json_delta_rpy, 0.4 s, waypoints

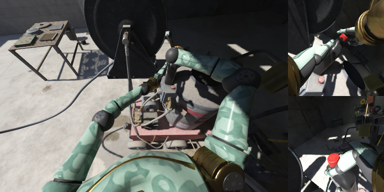R 572 -317 1056, 86 -8 -51, -9 -100 0, 62, tips 12 2 104, 18 77 105, 4 76 105. L 475 -275 988, -13 -99 -7, -99 13 8, 25, tips 47 -87 62, 22 -121 81, 4 -129 85. Head -14 54. Camera 129 -20 1341, 56 -14 -82, -25 -97 0

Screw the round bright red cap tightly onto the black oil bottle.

{"right": {"position": {"x": -0.8, "y": -4.0, "z": -0.8}, "rotation": {"roll": 0.2, "pitch": 0.0, "yaw": 26.1}, "grip": 0.76, "thumb": {"thumb_x": 0.0, "thumb_y": 1.0, "thumb_z": 0.0}, "index": {"index_x": 0.1, "index_y": 0.2, "index_z": 0.2}, "middle": {"middle_x": 0.0, "middle_y": 0.1, "middle_z": 0.0}}, "left": {"position": {"x": -2.3, "y": -2.7, "z": -0.5}, "thumb": {"thumb_x": 1.1, "thumb_y": 0.1, "thumb_z": 0.4}, "index": {"index_x": 0.1, "index_y": -0.8, "index_z": -0.5}, "middle": {"middle_x": 0.1, "middle_y": 0.0, "middle_z": 0.1}}}
